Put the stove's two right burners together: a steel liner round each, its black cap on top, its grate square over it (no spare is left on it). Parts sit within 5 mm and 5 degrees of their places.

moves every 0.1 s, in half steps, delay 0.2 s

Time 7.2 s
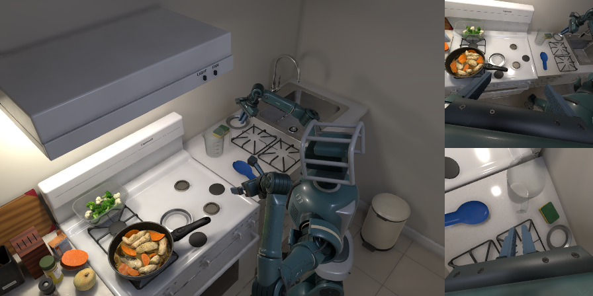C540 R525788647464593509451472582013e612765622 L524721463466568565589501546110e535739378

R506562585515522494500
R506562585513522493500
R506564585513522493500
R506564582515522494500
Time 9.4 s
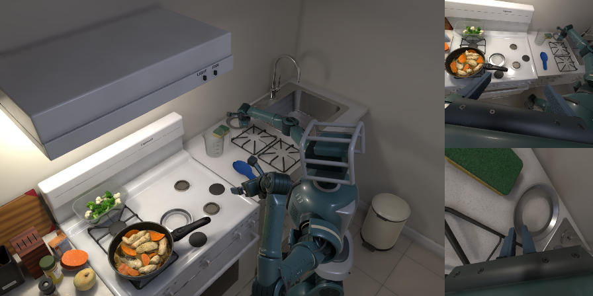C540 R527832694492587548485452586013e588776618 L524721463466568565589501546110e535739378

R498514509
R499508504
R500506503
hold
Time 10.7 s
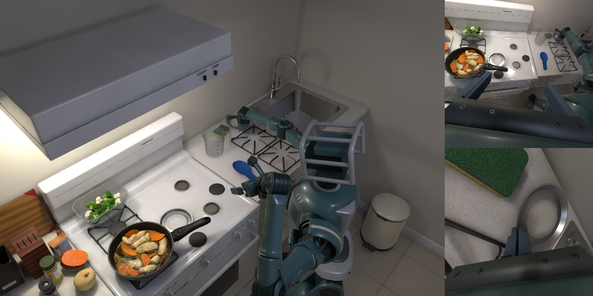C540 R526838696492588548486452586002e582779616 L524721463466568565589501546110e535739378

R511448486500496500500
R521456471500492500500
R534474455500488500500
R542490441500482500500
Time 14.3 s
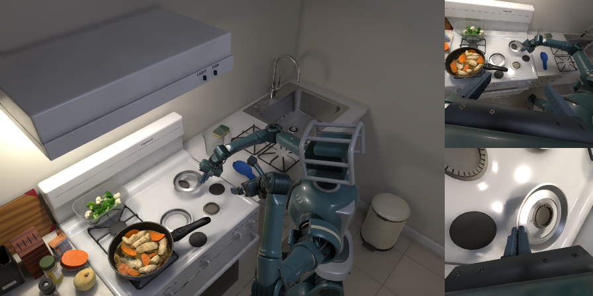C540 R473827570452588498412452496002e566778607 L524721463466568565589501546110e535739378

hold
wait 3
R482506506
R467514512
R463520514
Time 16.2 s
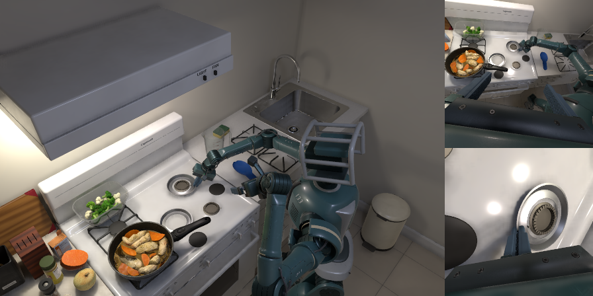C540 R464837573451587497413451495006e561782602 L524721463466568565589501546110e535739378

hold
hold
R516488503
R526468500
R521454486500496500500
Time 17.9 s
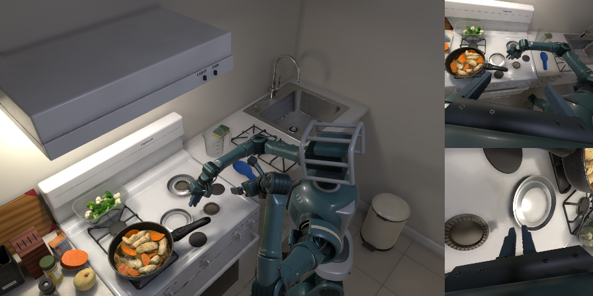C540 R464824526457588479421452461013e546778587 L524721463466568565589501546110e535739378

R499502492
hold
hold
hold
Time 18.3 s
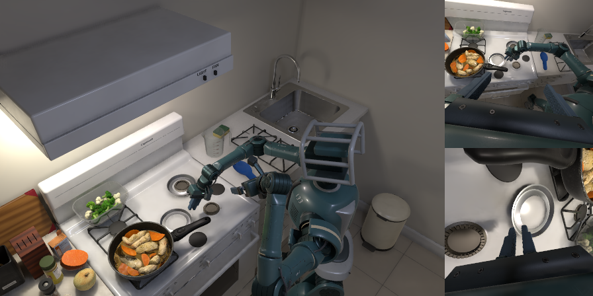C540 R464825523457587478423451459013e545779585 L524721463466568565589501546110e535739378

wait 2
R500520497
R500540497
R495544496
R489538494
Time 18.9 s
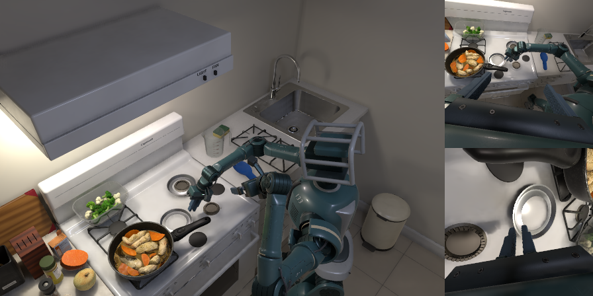C540 R464828523457588478423452459013e545780585 L524721463466568565589501546110e535739378

R489530494
R491522495
R494514498
R496508499
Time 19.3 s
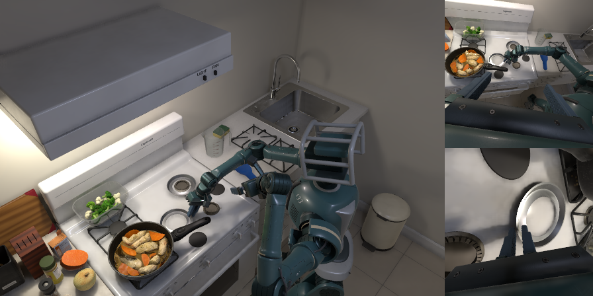C540 R462836522457587478423451459013e544784582 L524721463466568565589501546110e535739378

R496508499
R496508499500500500486
hold
hold
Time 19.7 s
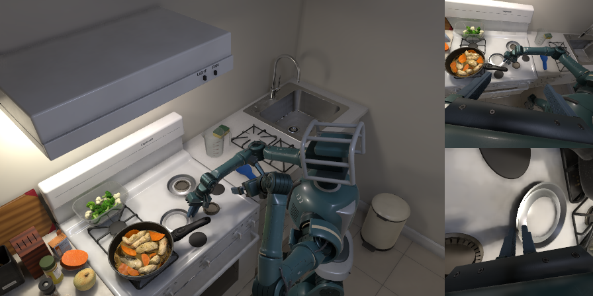C540 R462836521457587477423452459014e544784581 L524721463466568565589501546110e535739378

hold
hold
hold
R500480500
R504458501501502498500
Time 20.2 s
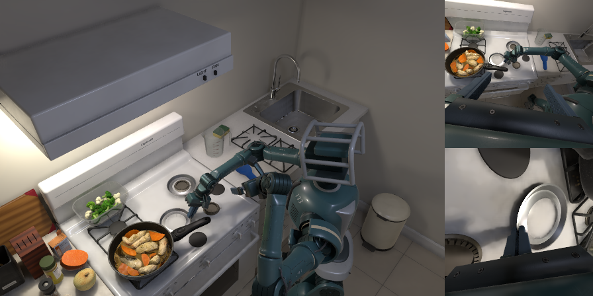C540 R461837521457587477423451459003e543785581 L524721463466568565589501546110e535739378

R522446502500506500500
R545454505500510500500
R571472511500514500500
R591490514500520500500
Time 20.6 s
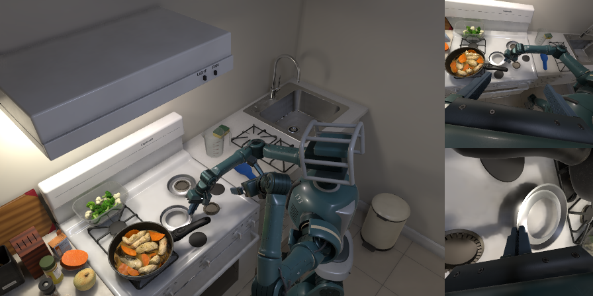C540 R463830521457588479422452461003e544781583 L524721463466568565589500546110e535739378

R604502514498524499500
R608504515498526499500
R607504517500526500500e537498540
R603502516500524500500
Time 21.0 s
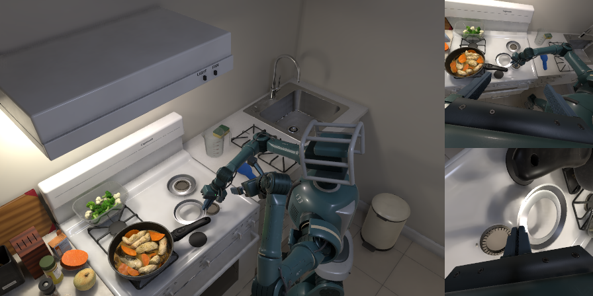C540 R482826524454588485417452473003e551780594 L524721463466568565589501546110e535739378

R596500515501522498500
R582500512501518498500
R559502509500512500500
R535502505500508500500
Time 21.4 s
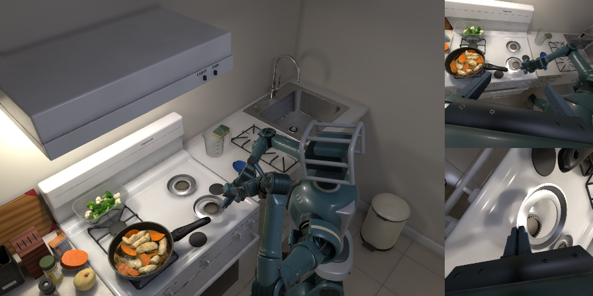C540 R505826528452587494413451489003e559780602 L524721463466568565589501546110e535739378

R517500501
R510500500
hold
hold
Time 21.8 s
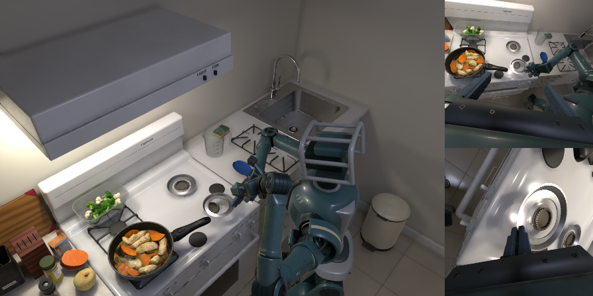C540 R514826529452587497413452495003e561780604 L524721463466568565589501546110e535739378

hold
hold
R500498500
hold
hold
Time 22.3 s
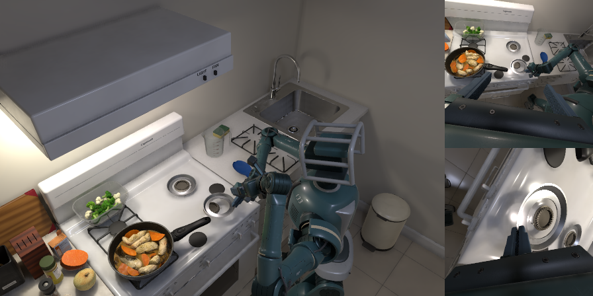C540 R514826530452588497413452494003e562781604 L524721463466568565589501546110e535739378

hold
R482506509
R466514516
R458520520
R461522520
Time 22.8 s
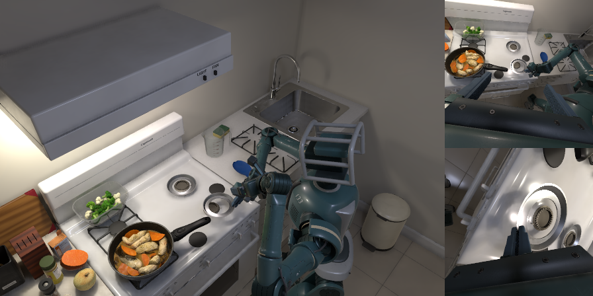C540 R513827530452588497413452494003e562781604 L524721463466568565589501546110e535739378

R474524513
R491526505
R499524502
R500520500
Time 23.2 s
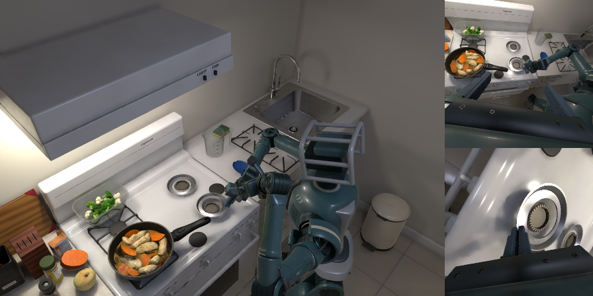C540 R505832534452588497412452494003e563782604 L524721463466568565589501546110e535739378

R500514500
R500508500
hold
R500502500500500500510
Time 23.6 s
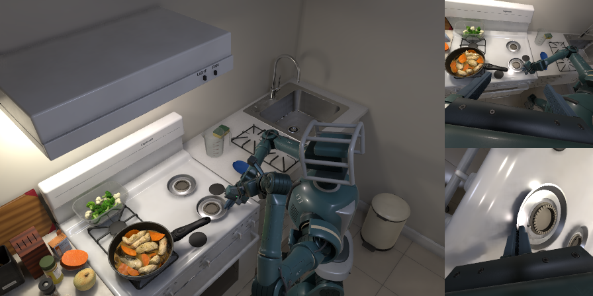C540 R505836534452588497413452494003e563785604 L524721463466568565589501546110e535739378

hold
hold
hold
hold
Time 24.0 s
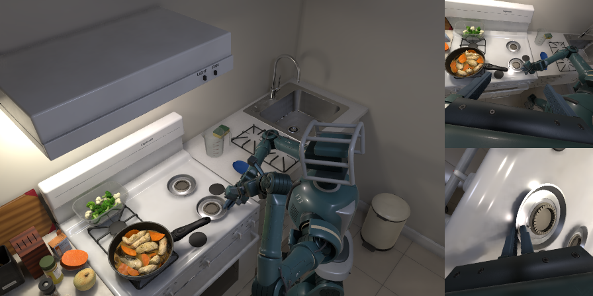C540 R504836534451587497413451495012e563785604 L524721463466568565589501546110e535739378

hold
R516486500
R526466503500502497500
R519456508497506497500
R510464516494510495540
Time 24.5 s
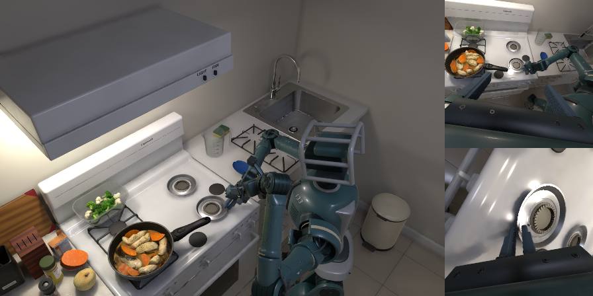C540 R507834534451587497413451495013e564784604 L524721463466568565589501546110e535739378

R499474527488516493540
R490484535482524491540
R483490540479528491540e528488520
R481492543479530491540
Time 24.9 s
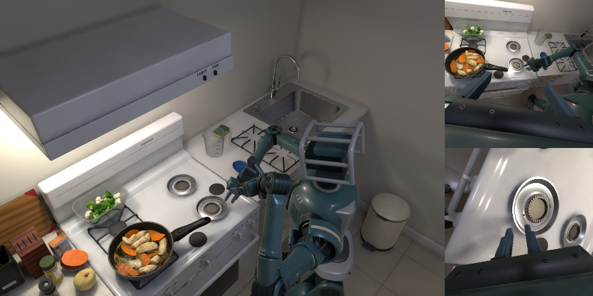C540 R508827539455589495411455507029e567781608 L524721463466568565589501546110e535739378

R482494542480528489540
R484496539479528488540
R483496537479528491536
R483496537479528491500
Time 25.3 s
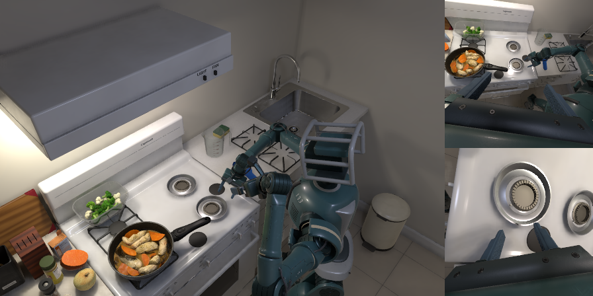C540 R504825548461592490412466533065e573779611 L524721463466568565589501546110e535739378

R486498537479528491500
R484498536479528491500
R483500540480528489500
R481502543480528489500
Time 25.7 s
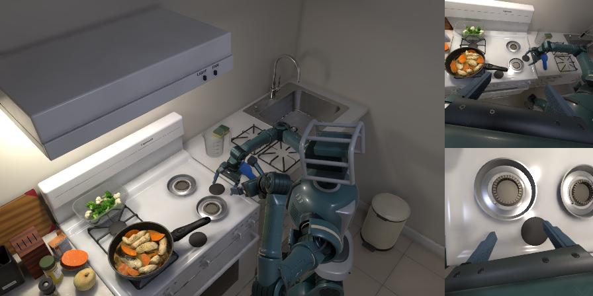C540 R500824556465592483420480556097e577779614 L524721463466568565589501546110e535739378

R480502541482526491500
R484502533485520493500
R490502522491514495500
R494502513494510498500
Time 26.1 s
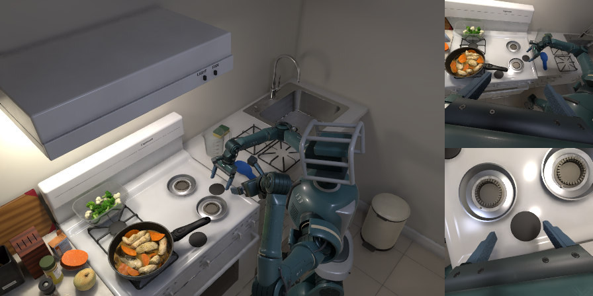C540 R496825565468592476432495573097e579780614 L524721463466568565589501546110e535739378

R498502506
R499500504498502499500
hold
hold
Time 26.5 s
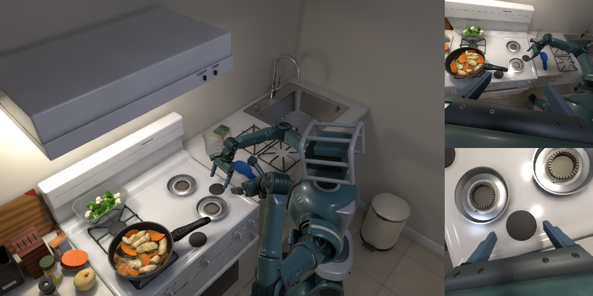C540 R495825568469591474436500577097e580780615 L524721463466568565589501546110e535739378

R500500500
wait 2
R491520495
R483540489
R483546489
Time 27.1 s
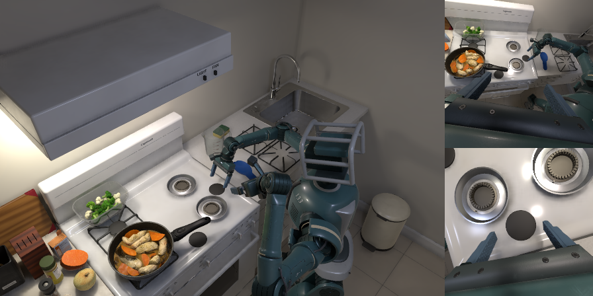C540 R495825568469591474437500577097e580780615 L524721463466568565589501546110e535739378

R489542491
R495534496
R498526499
R498516499
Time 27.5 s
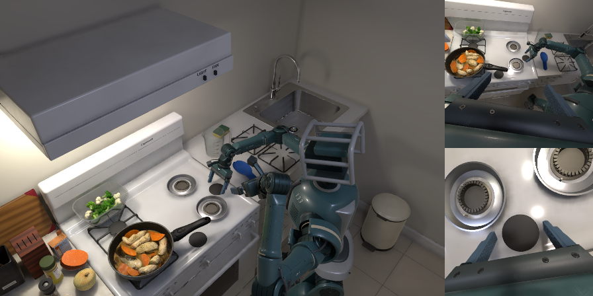C540 R491835566469591474436501577097e577784613 L524721463466568565589501546110e535739378

R500508500
hold
hold
R500508500500500500460
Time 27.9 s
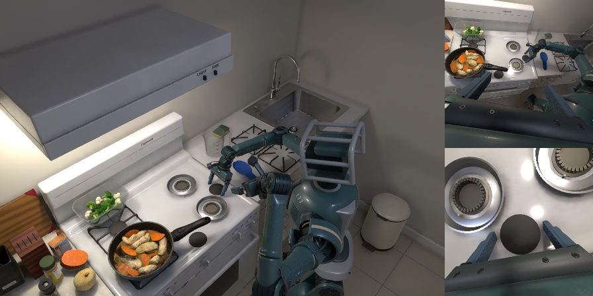C540 R491837566468591474437500577097e577785612 L524721463466568565589501546110e535739378

R500508500500500500460
R499508502501500498460
R499508502501500498460
R499508502500500500490
R499508502500500500490
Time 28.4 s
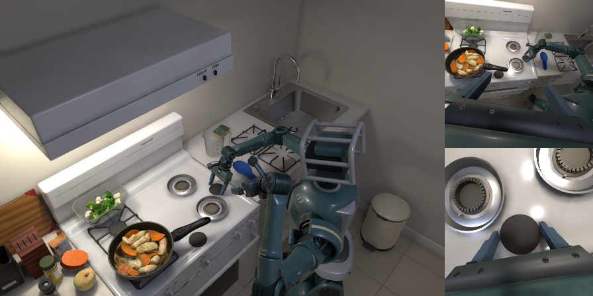C540 R491837566468591474437500577083e577785612 L524721463466568565589501546110e535739378

R500508500500500500490
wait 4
R500486500
R500464497
R495448483500508500500
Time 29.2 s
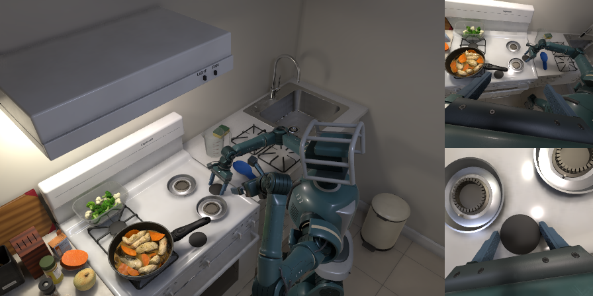C540 R491837566468591474437500577082e577785612 L524721463466568565589501546110e535739378

R494450469500518500500
R489464453500528500500
R486478440500534500500
R486486435500536500500e453494472
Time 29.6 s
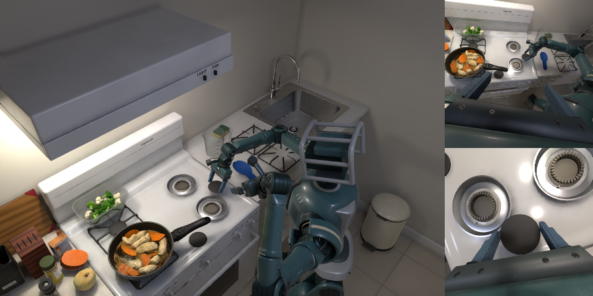C540 R490827561466591477444500583082e575782612 L524721463466568565589501546110e535739378

R488490439500536500500e453494470
R488494442500536500500e452496467
R490496443500534500500
R490498446500530500500
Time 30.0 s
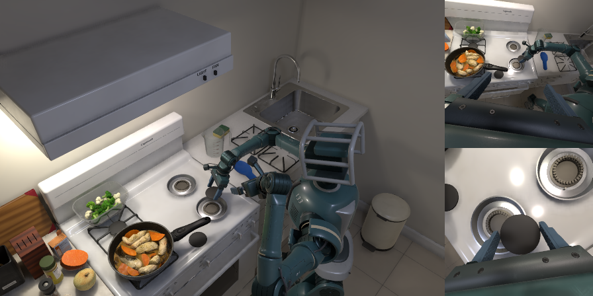C540 R487825547461591487469500595082e565781606 L524721463466568565589501546110e535739378

R492500450500526500500
R495500465500518500500
R495500481500510500500
R498500490500506500500
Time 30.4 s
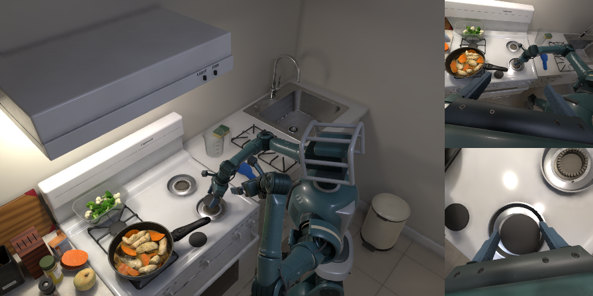C540 R485824536460591496490500599082e555782598 L524721463466568565589501546110e535739378

hold
R501500498
hold
hold
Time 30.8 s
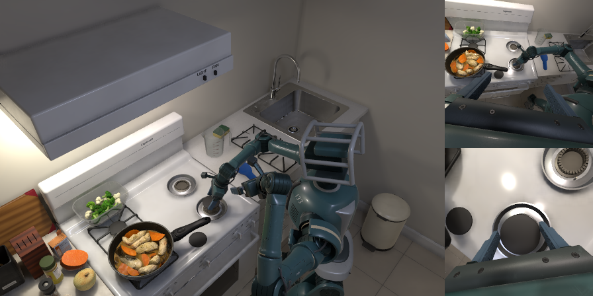C540 R485824534459591497494500600082e553782595 L524721463466568565589501546110e535739378

R500500500
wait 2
R500518500
R498534499
R498536499
R499528502
